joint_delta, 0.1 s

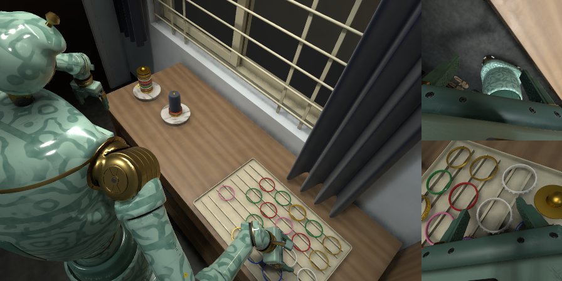R joints -32 39 23 96 13 -62 -79, 232 -680 37, 22 -70 -68, -96 -29 0, 85. L joints 80 60 -91 115 103 -94 95, 423 279 166, 1 0 -100, 17 -98 0, 110. Torso joints 319. Base. Camera -132 -501 980, 58 23 -78, 42 -90 5

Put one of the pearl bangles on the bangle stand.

R509498490486488510502500
